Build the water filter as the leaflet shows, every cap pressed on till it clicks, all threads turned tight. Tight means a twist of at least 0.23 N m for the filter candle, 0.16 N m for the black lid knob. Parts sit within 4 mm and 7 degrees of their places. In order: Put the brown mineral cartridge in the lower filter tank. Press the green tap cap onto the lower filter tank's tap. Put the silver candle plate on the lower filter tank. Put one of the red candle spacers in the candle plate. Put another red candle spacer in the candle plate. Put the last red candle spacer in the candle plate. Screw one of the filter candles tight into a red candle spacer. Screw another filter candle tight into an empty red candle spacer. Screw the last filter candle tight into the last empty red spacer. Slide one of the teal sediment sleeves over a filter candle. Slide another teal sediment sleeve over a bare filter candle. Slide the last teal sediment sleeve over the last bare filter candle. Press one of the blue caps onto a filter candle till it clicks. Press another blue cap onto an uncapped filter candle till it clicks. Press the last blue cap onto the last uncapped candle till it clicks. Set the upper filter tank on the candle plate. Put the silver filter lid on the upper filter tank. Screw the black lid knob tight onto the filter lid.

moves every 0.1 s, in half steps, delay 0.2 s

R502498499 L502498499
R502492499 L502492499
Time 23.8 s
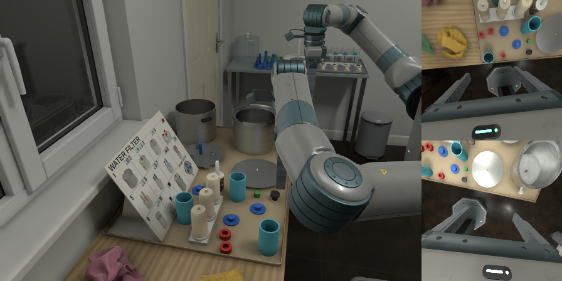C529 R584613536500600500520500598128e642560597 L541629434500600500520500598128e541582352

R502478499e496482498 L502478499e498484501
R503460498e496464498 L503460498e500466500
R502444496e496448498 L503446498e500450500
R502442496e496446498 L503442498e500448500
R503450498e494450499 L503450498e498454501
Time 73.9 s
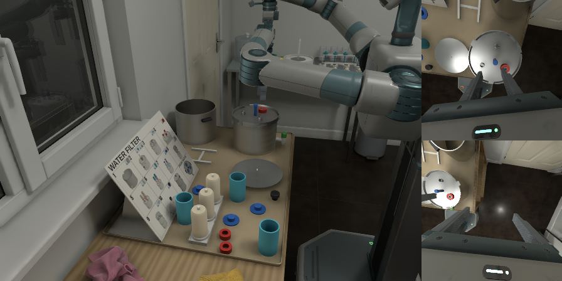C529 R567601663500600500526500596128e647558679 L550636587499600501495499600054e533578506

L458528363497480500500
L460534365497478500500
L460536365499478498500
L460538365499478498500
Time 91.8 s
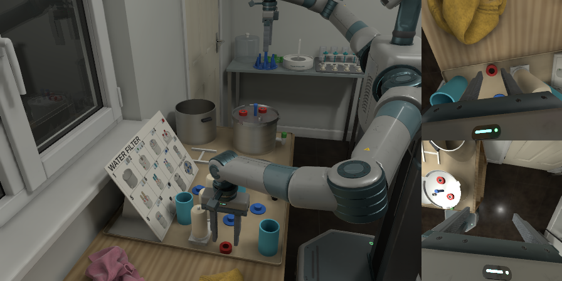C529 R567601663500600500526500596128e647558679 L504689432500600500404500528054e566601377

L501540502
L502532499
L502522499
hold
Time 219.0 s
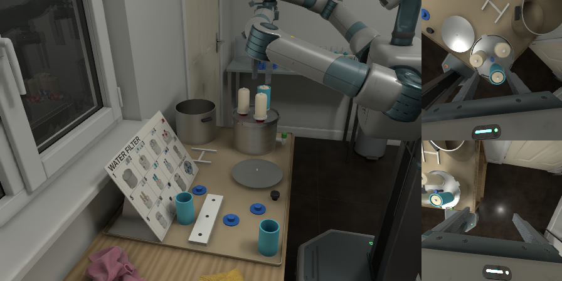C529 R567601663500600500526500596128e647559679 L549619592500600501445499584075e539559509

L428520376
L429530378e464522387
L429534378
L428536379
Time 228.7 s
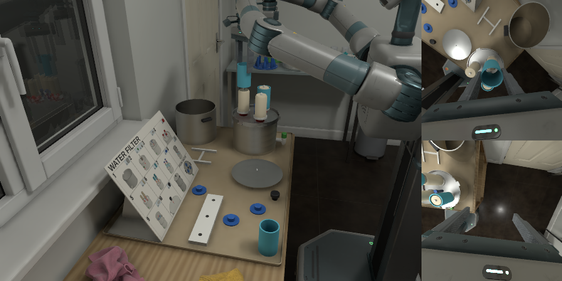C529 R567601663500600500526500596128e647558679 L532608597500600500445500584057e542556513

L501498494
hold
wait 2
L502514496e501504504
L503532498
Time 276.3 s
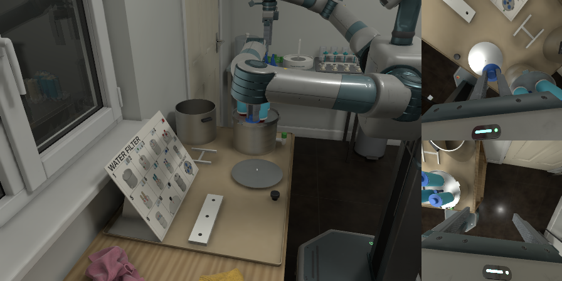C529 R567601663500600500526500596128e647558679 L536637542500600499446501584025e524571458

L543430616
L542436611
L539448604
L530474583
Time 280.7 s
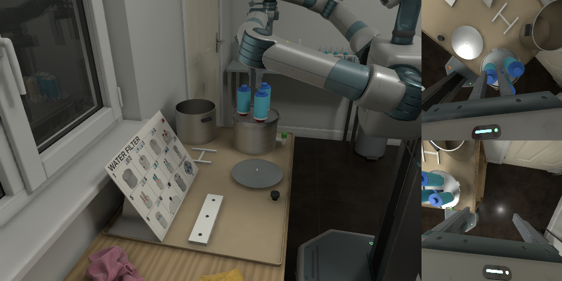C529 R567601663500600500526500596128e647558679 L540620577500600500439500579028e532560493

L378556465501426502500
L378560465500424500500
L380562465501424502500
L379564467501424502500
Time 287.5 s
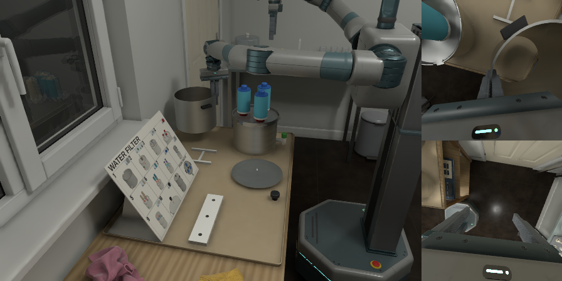C529 R584601726500600500526500596128e664558742 L501654625501600500401501483003e543583551

L505352494
L521356484501502504500
L537364472501506504500
L560378457501516504500
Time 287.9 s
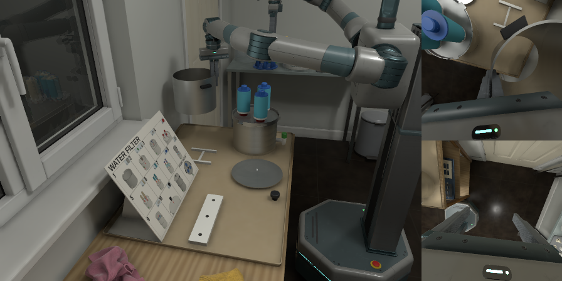C529 R584601726500600500526500596128e664558742 L501631625501600500401501483003e545570552

L577392443500528503500
L593408434500536503500
L601420428500542503500
L607432426500544503500e505460408
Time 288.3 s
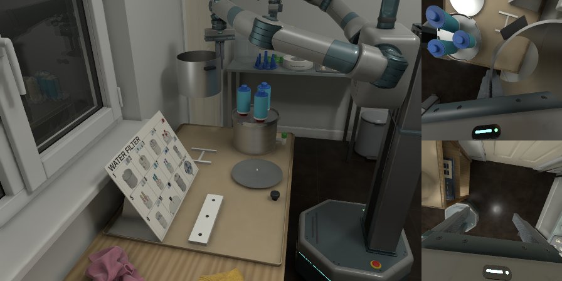C529 R584601726500600500526500596128e664558742 L509610620500600501400500491003e546558544

L609440422498544501500e515450408
L613446421498544501500e522444410
L615452420498544501500e523452412
L616456419500544503500e523464415
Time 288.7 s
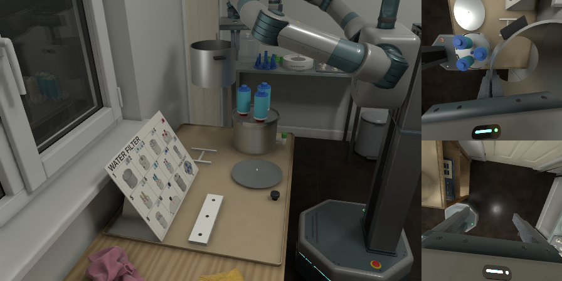C529 R584601726500600500526500596128e664558742 L526599608500600500401500515003e547550528

L616460419500544503500e520476417
L616466419501542502500e519484420
L616476419501540502500e519488425
L607496426501530502500e515498431
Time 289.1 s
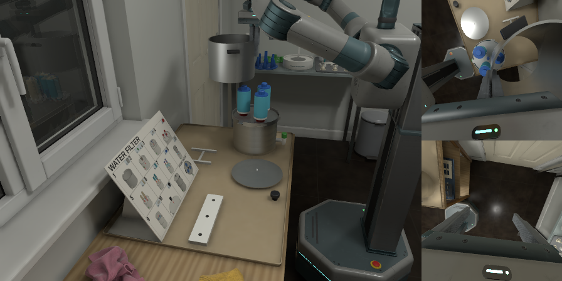C529 R584601726500600500526500596128e664558742 L544591596500600500408500539003e551543513

L590518436501520502500e511506442
L562550455e498524458
L537580472e489540473
L517608487e479556483
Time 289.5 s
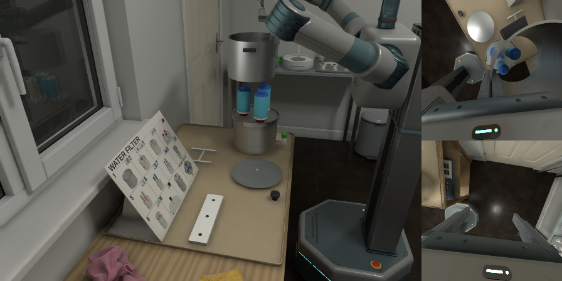C529 R584601726500600500526500596128e664558742 L562590583500600500417500556003e554542501

L508626494e474568492
L503630498e474572495
L503624498e475572497
L503606498e480562500
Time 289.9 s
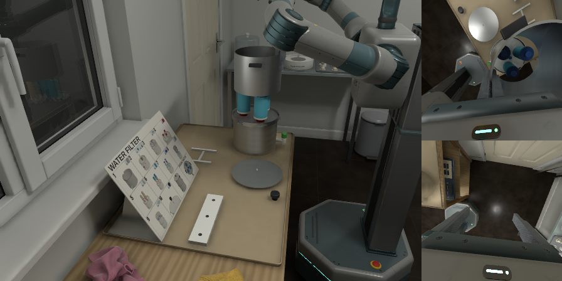C529 R584601726500600500526500596128e664558742 L566606580500600499418501557003e551550498

L503586498e484552499
L502560496e490538500
L500538497e493528498
L500516497e498514497
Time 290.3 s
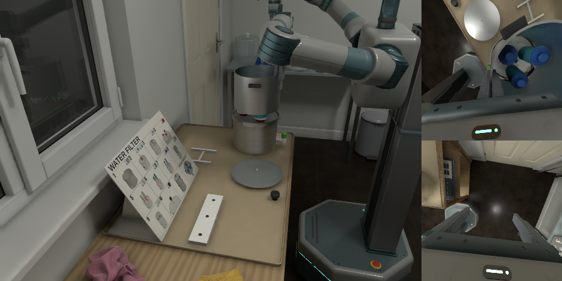C529 R584601726500600500526500596128e664558742 L567626580500600499418501557003e548560498

Le499508498
hold
hold
hold
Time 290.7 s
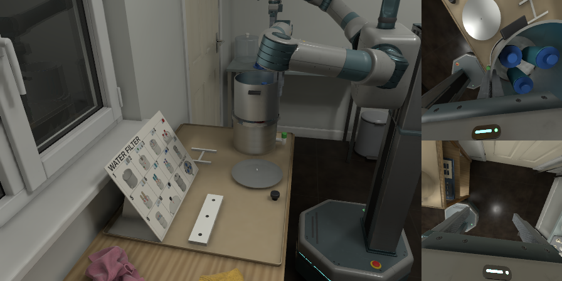C529 R584601726500600500526500596128e664558742 L567631580501600499418501557003e547564498

hold
L498498497504502505500
L495500494
L494504492
L495506494
L498510497
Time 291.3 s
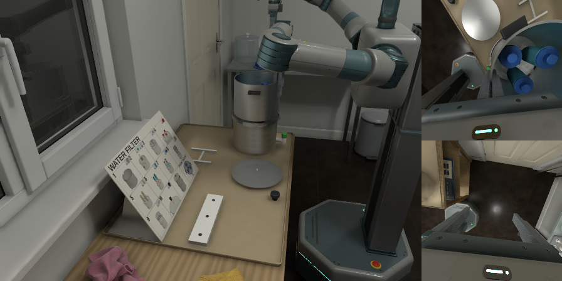C529 R584601726500600500526500596128e664558742 L566632580500600500418500558003e547565497

L500510497
L502510499
L502510499
L502506499
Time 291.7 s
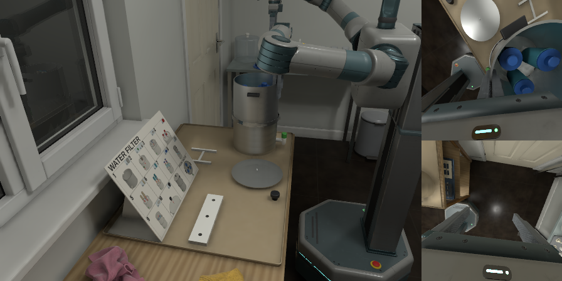C529 R584601726500600500526500596128e664558742 L566634579500600500419500558003e547566497

hold
hold
L500496497
hold
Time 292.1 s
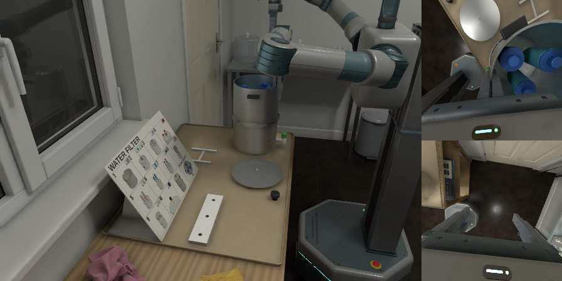C529 R584601726500600500526500596128e664558742 L566636579500600500419500558003e546567497

hold
hold
L500500497500500500519
hold
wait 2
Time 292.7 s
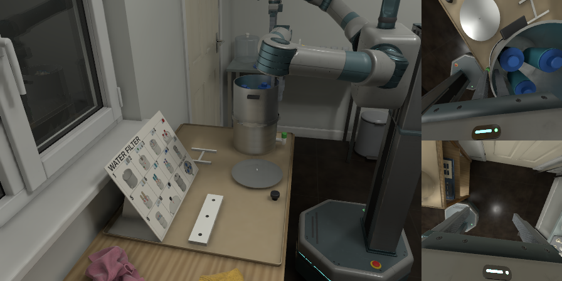C529 R584601726500600500526500596128e664558742 L565636579500600500419500558023e546567497

L502496499
L502484499
L503466498e506476501
L503436498e512456499
L502406496
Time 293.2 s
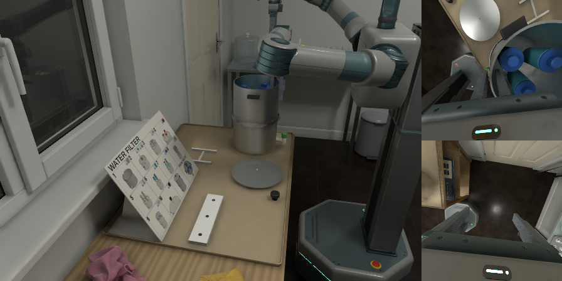C529 R584601726500600500526500596128e664558742 L565635579500600500419500558022e546567497

L497390490
L491388479
L483412458
L473442438500500500504
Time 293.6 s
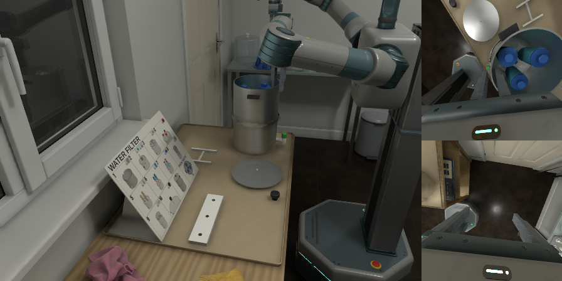C529 R584601726500600500526500596128e664558742 L565623579500600500419500558022e549559496

L459482413e527516417
L449516398e530536401
L445542388e533556394
L445560388e537562396
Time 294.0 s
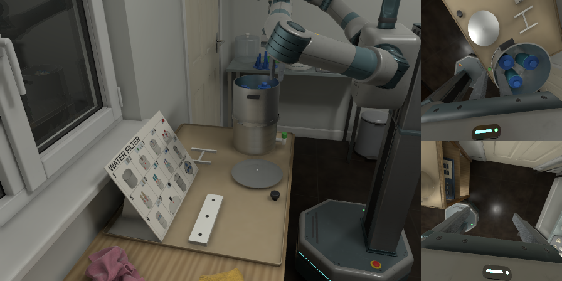C529 R584601726500600500526500596128e664558742 L561611571500600500419500558026e553556487

L445568391
L447576394
L451582399
L456590406
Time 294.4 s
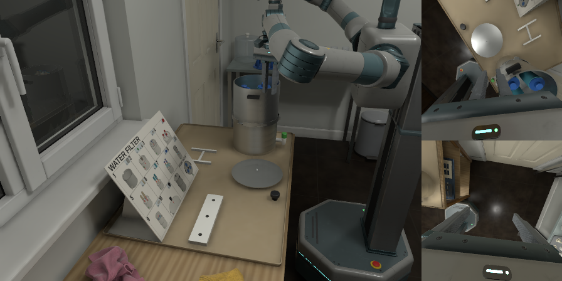C529 R584601726500600500526500596128e664558742 L552620553500600501419500558026e559565469

L460600418
L469610433
L479620456e521556469
L490628477e509548486
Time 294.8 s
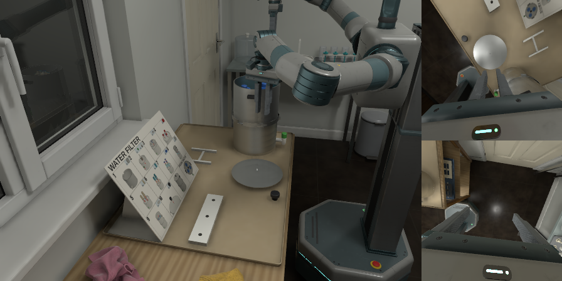C529 R584601726500600500526500596128e664558742 L544634537500600500419500558026e567576456

L498634491
L500634497
L502630499
L502622499
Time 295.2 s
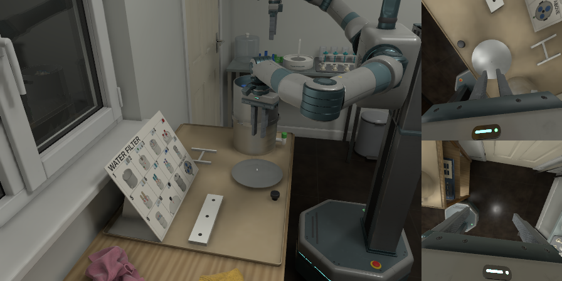C529 R584601726500600500526500596128e664558742 L541655532500600500419500558026e569585452

L502606499
L503586500
L503560500
L503538500
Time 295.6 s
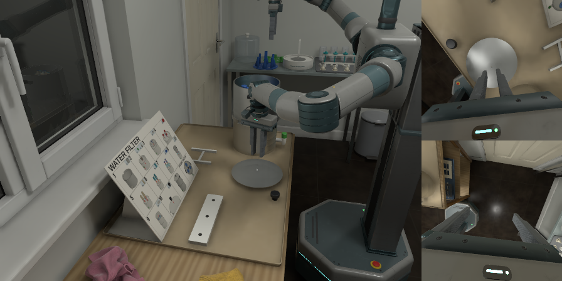C529 R584601726500600500526500596128e664558742 L541676532500600500419500558026e568595453

L502520499
hold
hold
hold
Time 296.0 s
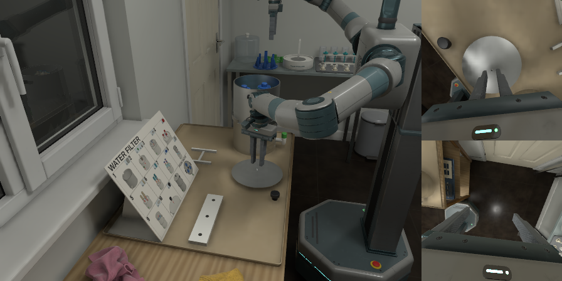C529 R584601726500600500526500596128e664558742 L541685532500600500419500558026e568599453

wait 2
L502510499
L502522499e495504506
L502532499
L502532499
